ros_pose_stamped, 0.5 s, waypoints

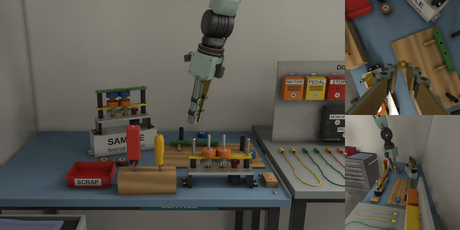R 830 151 178, 21 11 -97, 52 -86 1, 21. Camera -236 840 563, 84 -47 -29, -49 -87 0
pose: {position: {x: 0.8302, y: 0.1510, z: 0.1783}, orientation: {x: -0.957, y: -0.267, z: -0.114, w: 0.025}}
gripper: {position: 0.0205}

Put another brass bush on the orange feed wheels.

pose: {position: {x: 0.6737, y: 0.1174, z: 0.1836}, orientation: {x: -0.858, y: -0.503, z: -0.090, w: 0.055}}
gripper: {position: 0.0112}
